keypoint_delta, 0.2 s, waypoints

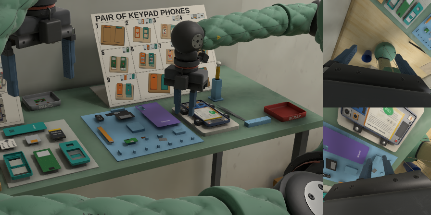R 78 541 1195, 1 100 0, 92 -1 -40, 30. L -205 302 785, 0 100 0, 64 0 77, 110. Camera 604, 1 41 91, 100 -3 0

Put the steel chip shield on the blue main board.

R477501476496500487503500512 L500500500500500500500500500
